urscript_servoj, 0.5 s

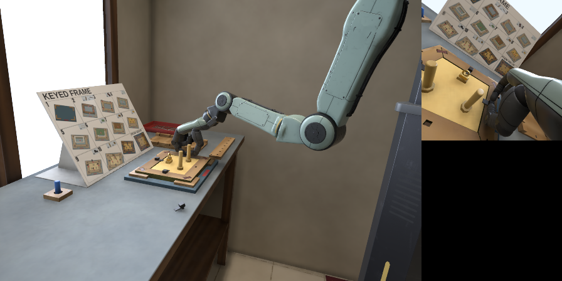R joints -19 7 94 18 -60 -24, 586 268 18, 8 7 -99, 76 64 11, 2, tips 22 39 129, 25 67 131, 8 54 76, -14 51 67. Torso joints 703. Base. Camera -340 678 374, 84 -47 -28, -47 -88 7
servoj([-0.3303, 0.1174, 1.6442, 0.3088, -1.0535, -0.4227])
rq_move(250)
set_thumb([0.022, 0.039, 0.129])
set_index([0.025, 0.067, 0.131])
set_middle([0.008, 0.054, 0.076])
set_ring([-0.014, 0.051, 0.067])
set_torso([0.703])
set_base([0.000, 0.000, 0.0000])

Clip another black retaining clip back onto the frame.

servoj([-0.3273, 0.1188, 1.6408, 0.3119, -1.0533, -0.4262])
rq_move(248)
set_thumb([0.022, 0.038, 0.129])
set_index([0.025, 0.068, 0.131])
set_ring([-0.014, 0.050, 0.068])
set_base([0.000, 0.000, -0.0003])
